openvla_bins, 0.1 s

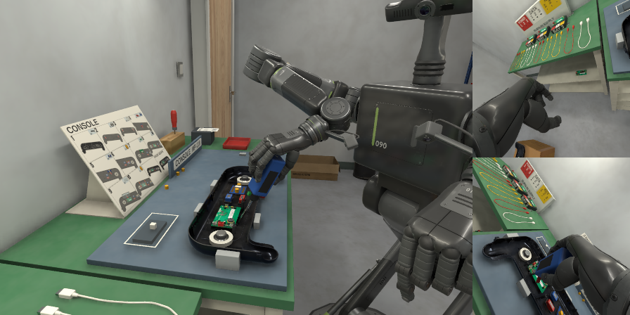R 74 49 675, -41 84 35, -86 -23 -45, 36, tips 16 20 124, 21 71 126, 4 72 125, -13 72 119, -28 68 109. L 236 159 350, 0 95 32, 91 -13 39, 24, tips 15 -20 125, 15 -74 126, 6 -44 74, -10 -40 66, -21 -39 59. Base. Camera 428, 1 -95 -32

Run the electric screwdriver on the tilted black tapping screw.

128 128 127 128 128 128 56 128 128 128 128 128 128 128 128 128 128 128 128 128 128 128 128 128 128 128 128 128 65 128 128 128 128 128 128 128 128 128 128 128 128 128 128 128 128 128 128
